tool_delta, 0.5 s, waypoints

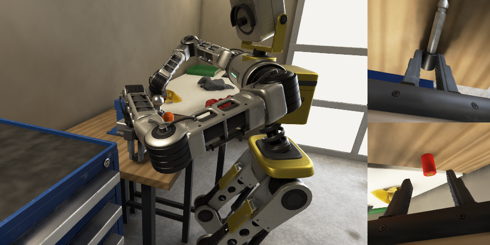R -151 359 1134, -28 70 65, -92 0 -40, 55. L -140 400 693, 0 100 0, 94 0 -34, 22. Base. Camera 426, 2 37 93, 100 -4 0

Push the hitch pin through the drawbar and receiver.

R500500500 L501499466500500500478 B500500500
